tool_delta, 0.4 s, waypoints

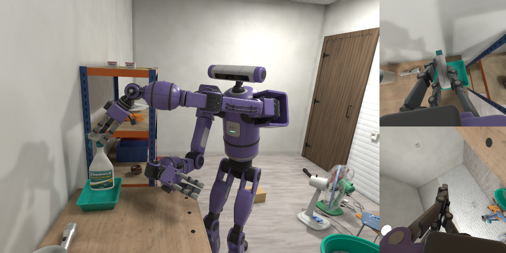R 55 500 830, 84 7 -54, 31 75 58, 0. L -385 316 947, -60 79 -13, -21 0 98, 24. Camera 1529, 1 26 97, 100 -5 0

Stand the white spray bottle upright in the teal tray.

R500500501 L500502503499501501476
